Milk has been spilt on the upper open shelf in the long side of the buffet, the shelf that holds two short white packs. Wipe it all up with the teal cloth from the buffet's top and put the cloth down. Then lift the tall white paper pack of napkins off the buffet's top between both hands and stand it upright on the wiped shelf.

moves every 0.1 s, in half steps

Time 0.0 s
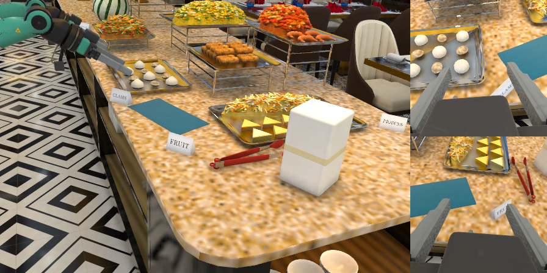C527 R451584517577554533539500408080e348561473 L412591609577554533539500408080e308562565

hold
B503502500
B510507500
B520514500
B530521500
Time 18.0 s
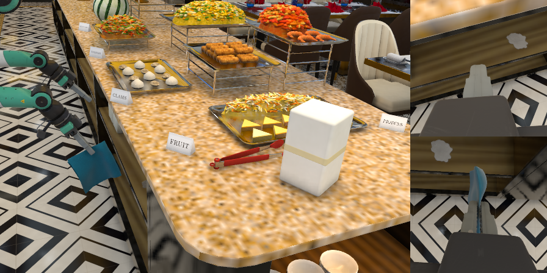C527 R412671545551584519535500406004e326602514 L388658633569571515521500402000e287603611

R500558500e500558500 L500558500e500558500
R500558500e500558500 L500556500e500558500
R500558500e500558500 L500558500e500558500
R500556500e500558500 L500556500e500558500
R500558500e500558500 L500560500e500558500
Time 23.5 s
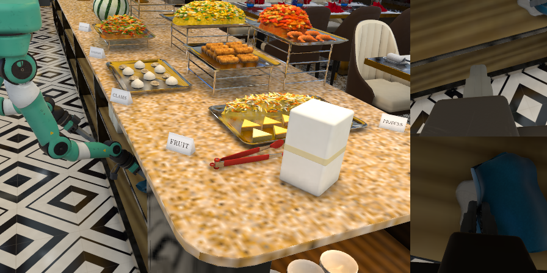C527 R454734605555576533552499415005e381662544 L388707633569571515521500402000e286653611

R463504583501488502500
R463504583501488502500
R463502583501488502500
R462498584503488501500
R464480588505490497500
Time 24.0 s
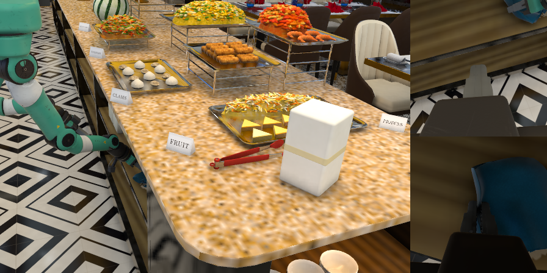C527 R447734621553576537558499419005e383659552 L388707633569571515521500402000e286653611

R466458591509490492500
R469430592513492487500
R472408589515494483500
R473398587516496480500
R473394584517496479500
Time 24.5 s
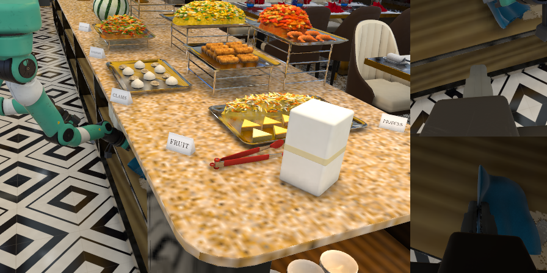C527 R441719638558567546562500421004e380658558 L388707633569571515521500402000e286653611

R476402577516496480500
R479416566514498481500
R486444545
hold
hold
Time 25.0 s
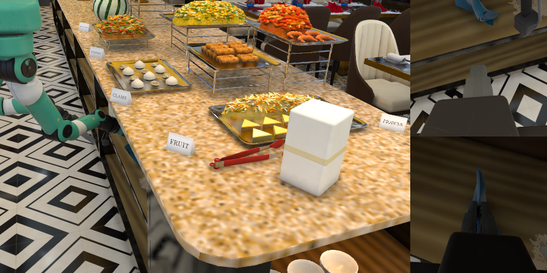C527 R438706649564558551563500422004e378657561 L388707633569571515521500402000e286653611

R501498502502498499500
hold
hold
hold
hold
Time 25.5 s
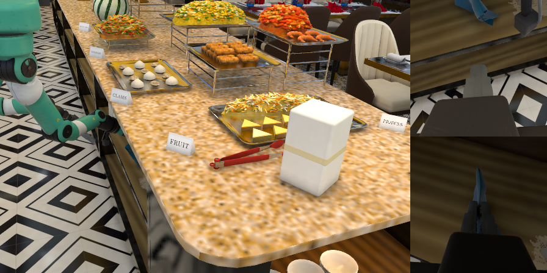C527 R438706649563557552563500423004e378657561 L388707633569571515521500402000e286653611

hold
hold
hold
hold
hold
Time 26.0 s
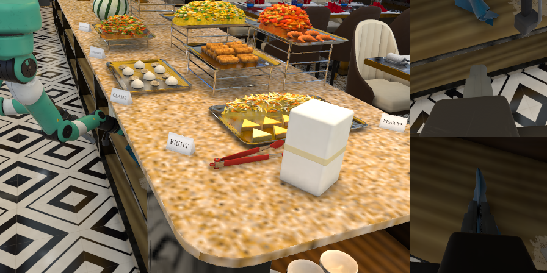C527 R438706649563557552563500423004e378657561 L388707633569571515521500402000e286653611

hold
hold
hold
R509524480496502505500
R518548458492504510500
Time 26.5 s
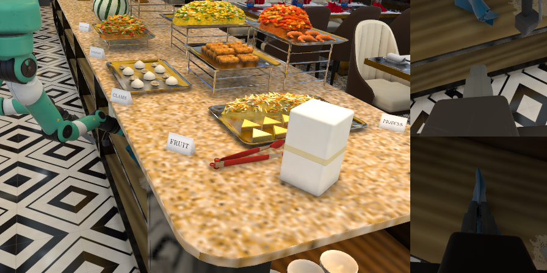C527 R438707648563558552563500423004e378657561 L388707633569571515521500402000e286653611

R527574435488504515500
R530584426488504518500
R533590422486504519500
R532592420484504520500
R533590419484504520500
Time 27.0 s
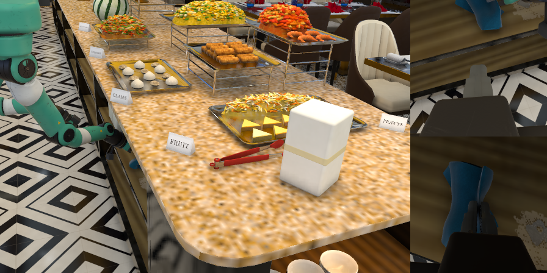C527 R445724633557570544561500421004e381658557 L388707633569571515521500402000e286653611

R533584419486506519500
R533564419490506514500
R532542417494508509500
R533520414496510505500
R533510414497510502500
